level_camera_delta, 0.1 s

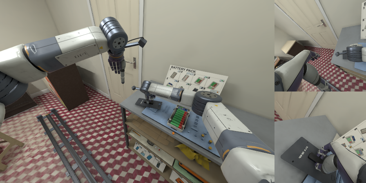R 100 527 587, 8 99 -9, 37 5 93, 17, tips 16 29 124, 24 61 125, 6 61 125, -9 40 60, -21 39 54. L -83 218 446, 0 100 0, 23 0 -97, 96, tips 15 12 123, 21 -106 124, 4 -106 125, -13 -107 122, -28 -104 102. Base. Camera 560, 0 58 81, 100 0 0

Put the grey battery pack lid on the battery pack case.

R500500500500500500485t501521493i498490497m499490496r500500499l500500499 L500500500
